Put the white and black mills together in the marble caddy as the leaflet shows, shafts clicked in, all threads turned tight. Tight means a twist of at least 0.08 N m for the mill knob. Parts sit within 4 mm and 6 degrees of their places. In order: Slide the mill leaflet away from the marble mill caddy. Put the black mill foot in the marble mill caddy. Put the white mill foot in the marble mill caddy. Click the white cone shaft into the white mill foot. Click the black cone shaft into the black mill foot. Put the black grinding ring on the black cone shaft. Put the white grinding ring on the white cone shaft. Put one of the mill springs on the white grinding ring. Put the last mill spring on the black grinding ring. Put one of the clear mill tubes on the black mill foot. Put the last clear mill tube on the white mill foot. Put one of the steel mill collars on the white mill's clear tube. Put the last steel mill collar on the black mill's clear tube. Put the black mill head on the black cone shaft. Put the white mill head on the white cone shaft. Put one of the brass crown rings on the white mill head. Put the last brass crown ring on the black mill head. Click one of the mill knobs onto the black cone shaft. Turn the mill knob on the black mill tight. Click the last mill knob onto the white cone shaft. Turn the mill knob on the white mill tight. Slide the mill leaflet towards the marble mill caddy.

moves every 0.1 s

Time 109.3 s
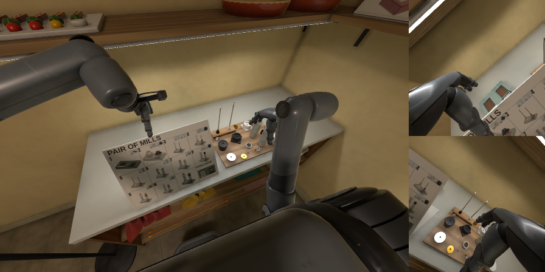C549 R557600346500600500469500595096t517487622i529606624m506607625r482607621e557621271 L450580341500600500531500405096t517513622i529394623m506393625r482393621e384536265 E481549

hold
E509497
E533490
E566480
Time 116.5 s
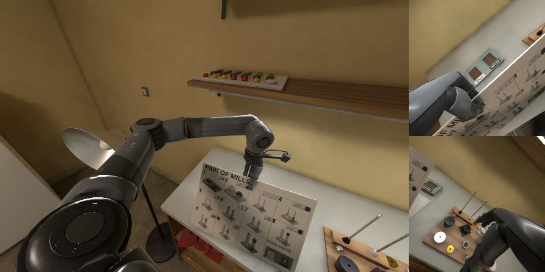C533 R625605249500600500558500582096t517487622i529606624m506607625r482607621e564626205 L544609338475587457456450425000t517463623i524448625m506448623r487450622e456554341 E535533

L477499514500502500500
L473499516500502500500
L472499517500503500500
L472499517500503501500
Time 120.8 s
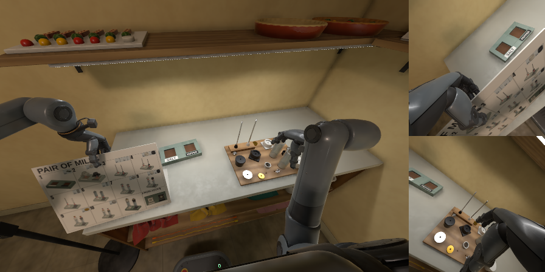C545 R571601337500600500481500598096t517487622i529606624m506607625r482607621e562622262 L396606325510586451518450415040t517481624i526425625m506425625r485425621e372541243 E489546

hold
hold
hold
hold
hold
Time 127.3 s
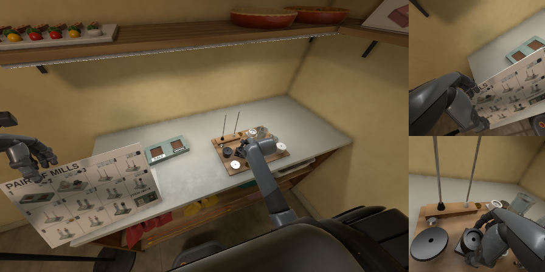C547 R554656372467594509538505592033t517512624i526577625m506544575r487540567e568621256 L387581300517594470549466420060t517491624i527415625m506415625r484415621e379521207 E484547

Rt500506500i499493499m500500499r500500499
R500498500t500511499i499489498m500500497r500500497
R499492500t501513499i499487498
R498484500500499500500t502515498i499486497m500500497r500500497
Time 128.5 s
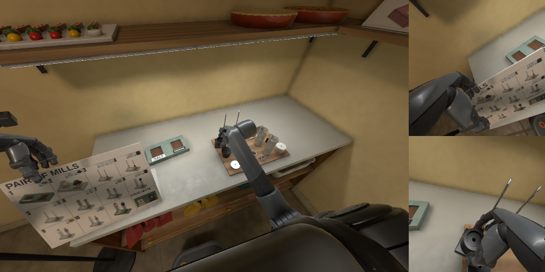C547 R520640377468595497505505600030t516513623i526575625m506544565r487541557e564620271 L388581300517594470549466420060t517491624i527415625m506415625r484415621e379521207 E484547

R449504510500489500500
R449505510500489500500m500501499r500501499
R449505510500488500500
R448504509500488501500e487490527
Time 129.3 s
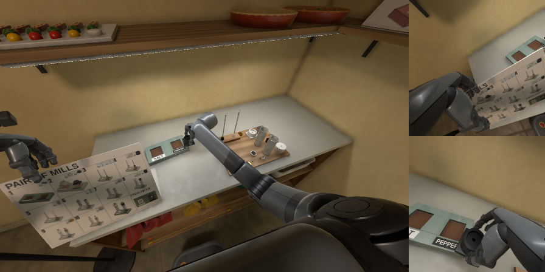C547 R477643384470594485470506595031t516513623i526575625m506545564r486542556e550611295 L387581300517594470550466420060t517491624i527415625m506415625r484415621e379521207 E484547

R455505508500490501500e481479526
R462506508500492501500e482480523
R474507507501495501500e487485516
R486507504e493491509
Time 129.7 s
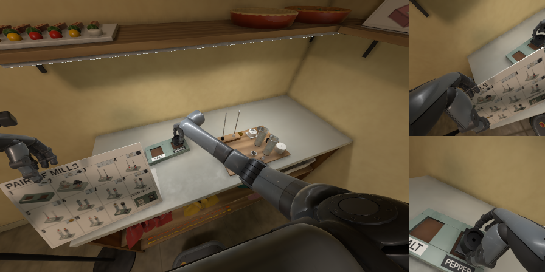C547 R461646387472594481458506590031t516513623i526575625m506545564r486542556e542602305 L388581300517594470549466420060t517491624i527415625m506415625r484415621e379521206 E484547

R494505501e498495504
hold
hold
hold
hold
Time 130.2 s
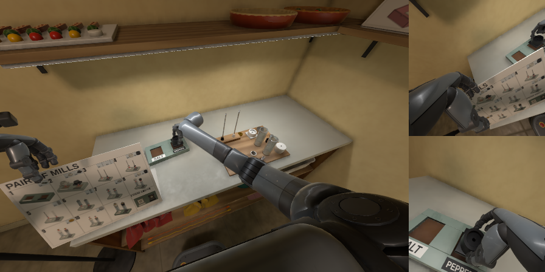C547 R459648387471594481458505590031t516513623i526575625m506545564r486542556e542601306 L387581300517594470549466420060t517491624i527415625m506415625r484415621e379521207 E484547

R499501500500499500500
R499503499
R499504498500498500500
R499504497500498500500
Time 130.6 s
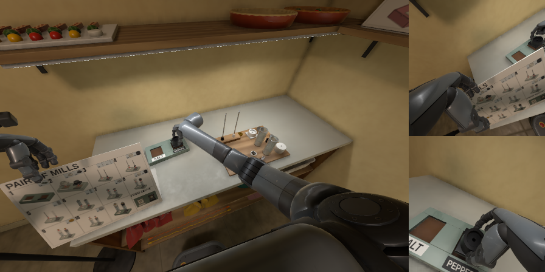C547 R458650387472594481456505589031t516513623i526575625m506545564r486542556e541601306 L388582300517594470549466420060t517491624i527415625m506415625r484415621e379521207 E484547

R498504498500498500500
R499504498t504514499
R500503499
R500503500
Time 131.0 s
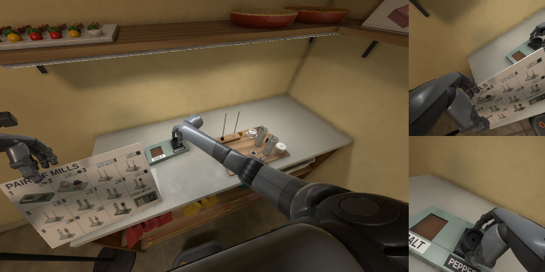C547 R458651386472594480454505589031t518513624i526575625m506545564r486542556e541601306 L388582300517594470549466420060t517491624i527415625m506415625r484415621e379521207 E484547

R500503500
R500502500t501515498
R501503500
R501503500
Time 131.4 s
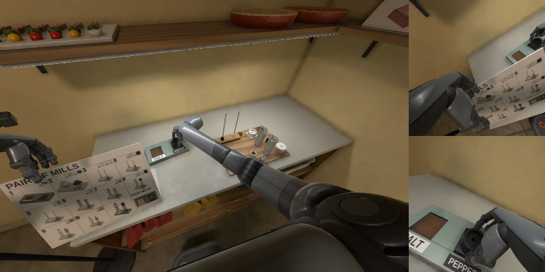C547 R458653386472594480454505589031t517513624i526575625m506545564r486542556e541601306 L388582300517594470549466420060t517491624i527415625m506415625r484415621e379521207 E484547

R500503500
R500503500
R500503500e503499503
R500503500e505498504
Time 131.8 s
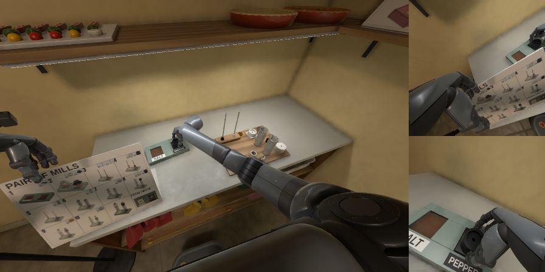C547 R458654386472594480455505589031t517513624i526575625m506545564r486542556e541601306 L388581300517594470549466420060t517491624i527415625m506415625r484415621e379521207 E484547

R501502500e504497503
R500502500e502498502
Re501499501
R500500500
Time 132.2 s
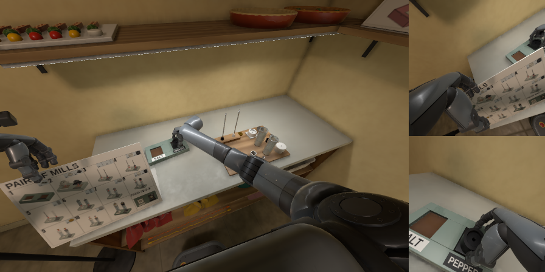C547 R458654386472594480454505589031t517513624i526575625m506545564r486542556e542600307 L387581300517594470550466420060t517491624i527415625m506415625r484415621e379521207 E484547

hold
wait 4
R501500500t501513499i499487498
R501499500t501506499i500494499
Rt500499500i500501500
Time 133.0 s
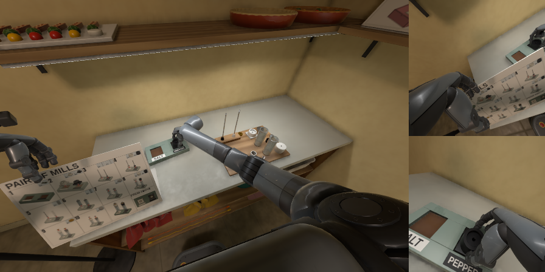C547 R458654386472594480454505589032t517512623i526576625m506545564r486542556e542600307 L388581300517594470549466420060t517491624i527415625m506415625r484415621e379521207 E484547

R500499500
Rt500499500i500501500
Rt500498500i500502500
Rt500497500i500503500
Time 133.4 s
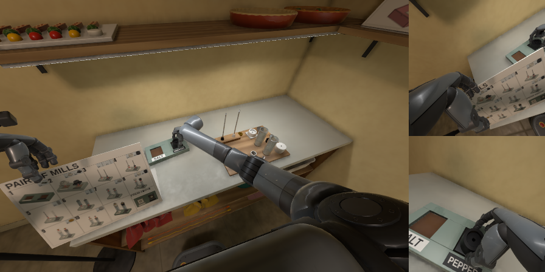C547 R458654386472594480454505589035t517510623i526578625m506545564r486542556e542600307 L388581300517594470549466420060t517491624i527415625m506415625r484415621e379521207 E484547

Rt500492500i501510500m500499505r500499504
Rt500495500m500498507r500499505
Rm500499507r500500506
R500499500m500500506r500499505
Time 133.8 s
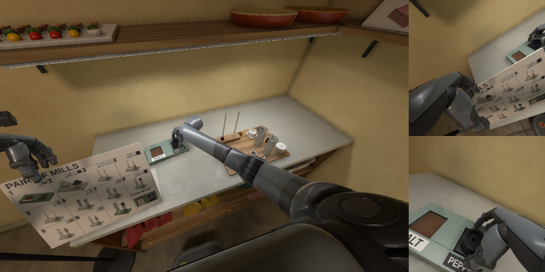C547 R458654386472594480454505589044t517505623i527587625m506543571r487542562e542600307 L388581300517594470549466420060t517491624i527415625m506415625r484415621e379521207 E484547

R501493500r500499505
R501487500m500500503
R502486500
R502487501
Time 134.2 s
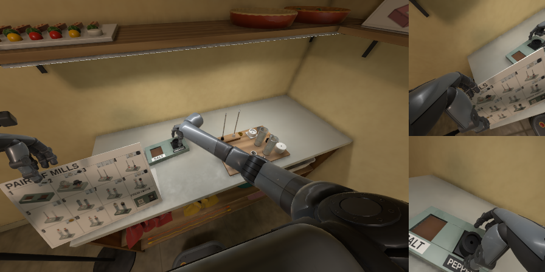C547 R458649386472594480454505589044t517505623i527588625m506543575r487540566e543600308 L387581300517594470549466420060t517491624i527415625m506415625r484415621e379521207 E484547

R501492501
hold
hold
hold
R501499498 B502500500
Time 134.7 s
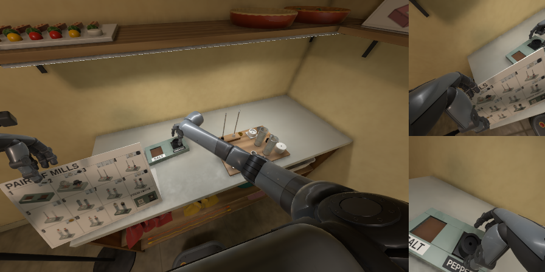C547 R458648387472594480454505589044t517505623i527588625m506543575r487540566e544599308 L388581300517594470549466420060t517491624i527415625m506415625r484415621e379521207 E484547

R502499496 B504500500
R502501494 B507500500
R502501492 B509500500
R503501490 B511500500
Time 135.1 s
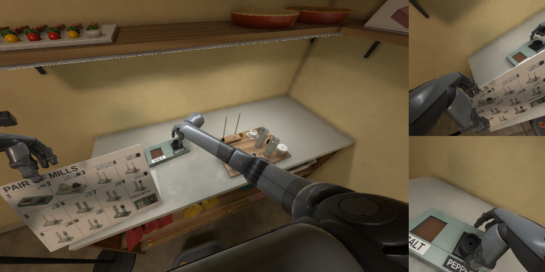C547 R459648383472594480455505589044t517505623i527588625m506543575r487540566e546601306 L387581300517594470549466420060t517491624i527415625m506415625r484415621e379521206 E484547

R503501488 B513500499
R503500487 B514500499
R505500487 B515500499
R504500487 B514500500
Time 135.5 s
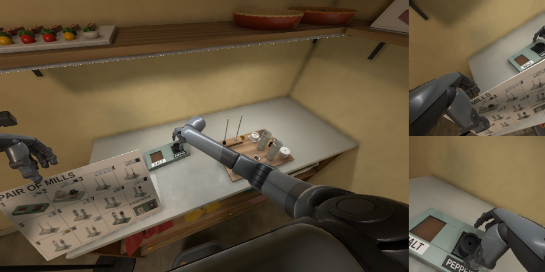C547 R461648378472594481455505589044t517505623i527588625m506543575r487540566e550604302 L387581300517594470549466420060t517491624i527415625m506415625r484415621e379521206 E484547

R503500488 B513500500
R503500488 B512500500
R503499490 B510500500
R502500493 B507500500
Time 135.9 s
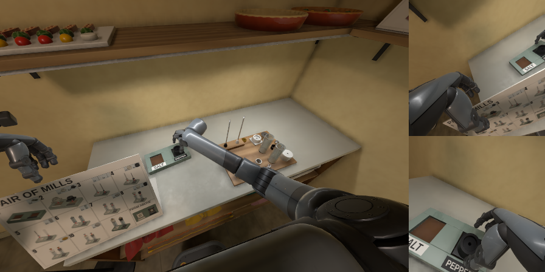C547 R462648373472594480455505589044t517505623i527588625m506543575r487540566e553607299 L388581300517594470549465420060t517491624i527415625m506415625r484415621e379521206 E484547

R501500496 B504500500
R501500498
hold
hold
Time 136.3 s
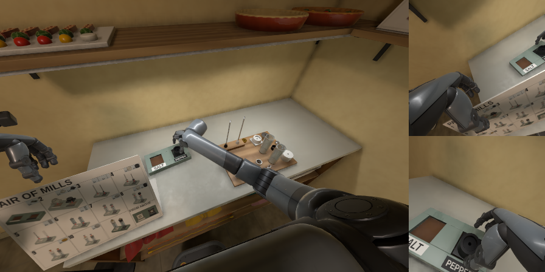C547 R462648372472594480454505589044t517505623i527588625m506543575r487540566e554607300 L388581300517594470549466420060t517491624i527415625m506415625r484415621e379521207 E484547

hold
R500500500
hold
hold
hold
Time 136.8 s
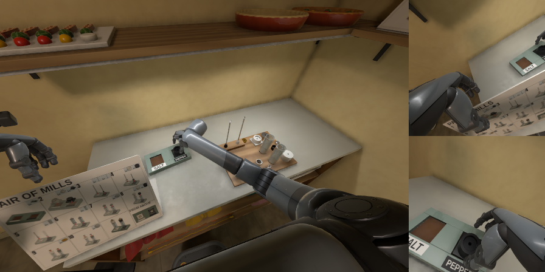C547 R462648372472594480454505589044t517505623i527588625m506543575r487540566e554607299 L388581300517594470549466420060t517491624i527415625m506415625r484415621e379521206 E484547

R505493503500498500500t500499500i500501500
R512488508500496500500
R522485516501492499500i500501500
R532485522502488498500
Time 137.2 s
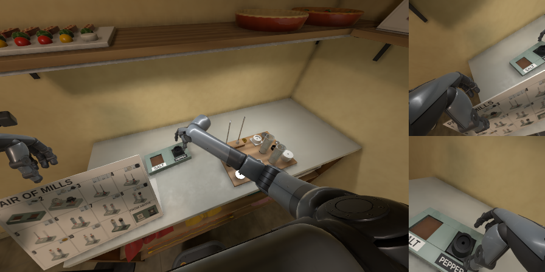C547 R468644376474594479449505586045t516504623i527588625m506543575r487540566e557605302 L388581300517594470549466420060t517491624i527415625m506415625r484415621e379521207 E484547

R539486526502486498500
R543487526502486498500
R545487526502488498500
R545488525502490498500
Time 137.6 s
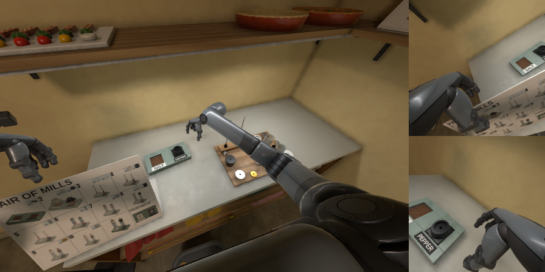C547 R486638387482596478433504574046t516504623i527589625m506543575r487540566e565596309 L387581300517594470549466420060t517491624i527415625m506415625r484415621e379521206 E484547

R546489523503491498500
R547490522503491498500
R549492520503492498500
R549493518503493498500
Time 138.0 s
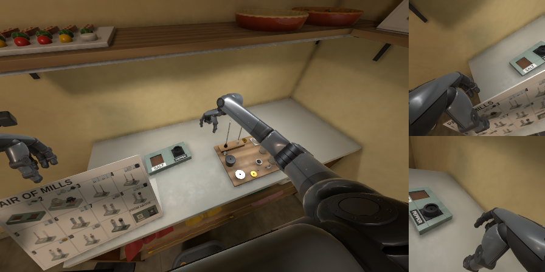C547 R507634397487597480423503564046t516504623i527589625m506543575r487540566e571589312 L387581300517594470549466420060t517491624i527415625m506415625r484415621e379521207 E484547

R551494515503492497500
R551495511504492497500
R552498507505491498500
R553501503505490498500
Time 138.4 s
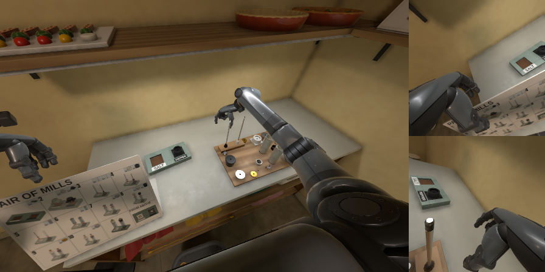C547 R530632403493599485416502554046t516504623i527589625m506543575r487540566e577584313 L388581300517594470549466420060t517491624i527415625m506415625r484415621e379521207 E484547

R553503499505490498500
R553505496505491497500
R553507494505492497500
R551508492505493498500
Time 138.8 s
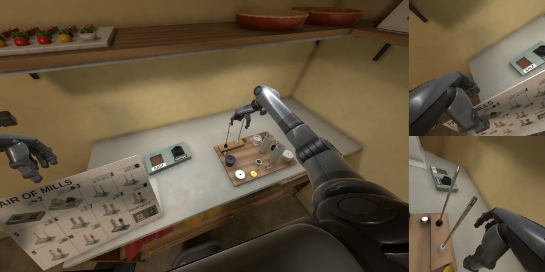C547 R554634402498600493409501542046t516504623i527589625m506543575r487540566e585582310 L387581300517594470549466420060t517491624i527415625m506415625r484415621e379521207 E484547

R551511490504495499500
R550513490504497499500
R545515491503499499500
R536516492502500499500
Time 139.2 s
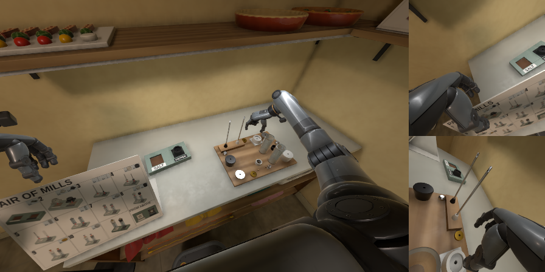C547 R575640398499600499407500537046t516504623i527589625m506543575r487540566e591582306 L387581300517594470549466420060t517491624i527415625m506415625r484415621e379521207 E484547

R523516494501501499500
R512514497
R504509499500501500500
hold
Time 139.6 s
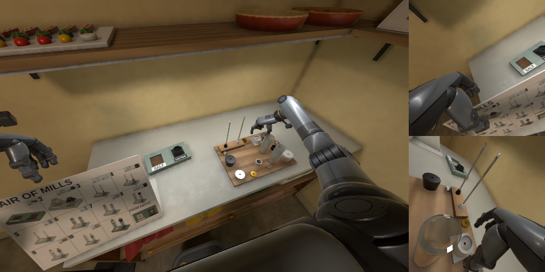C547 R582645396500600500408500538046t516504623i527589625m506543575r487540566e592583305 L387581300517594470549466420060t517491624i527415625m506415625r484415621e379521207 E484547

hold
hold
R499507499t500501500i500498500
R498514499t501505500i500494500m500500499r500500499
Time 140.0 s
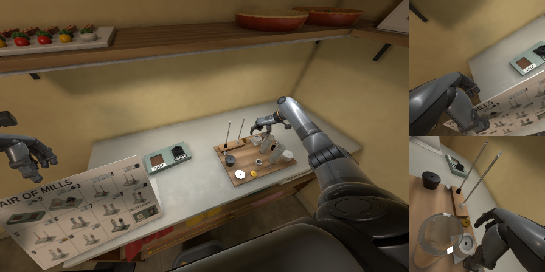C547 R582647396500600500408500538045t517504623i527588625m506543575r487540566e591583305 L387581300517594470549466420060t517491624i527415625m506415625r484415621e379521207 E484547

R498517500t500502500i500498500m500501500r500500501
R498517500t500503500i500497500r500500501
R499515500t500500501i500501500m500500501
R499512499t500501500i500497500
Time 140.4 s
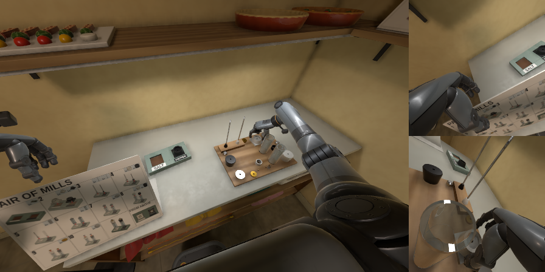C547 R581654396500600500408500538041t517507624i527585625m506544575r487540567e588585306 L388581300517594470549466420060t517491624i527415625m506415625r484415621e379521207 E484547

R499507499t500503500i500495500
R500503500t500502500
Rt500502500i500495500
R500500500t500502500i500495500
